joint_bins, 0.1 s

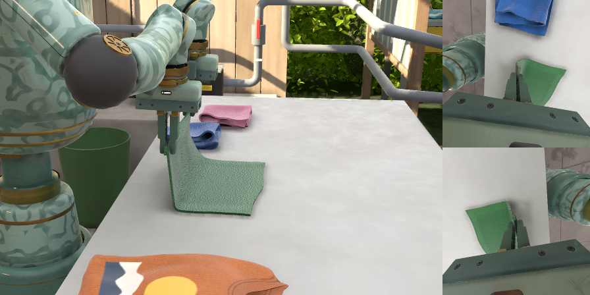R joints 57 27 -84 119 97 -118 38, 307 -71 915, -3 0 -100, -100 1 3, 7. L joints 74 42 -100 125 96 -96 25, 312 148 924, -5 0 -100, 100 -1 -5, 3. Torso joints 405. Base. Camera 507 -1081 1269, -10 94 -33, 99 10 0

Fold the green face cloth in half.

126 128 134 120 132 128 119 18 128 125 130 117 135 129 119 2 128 128 128 128
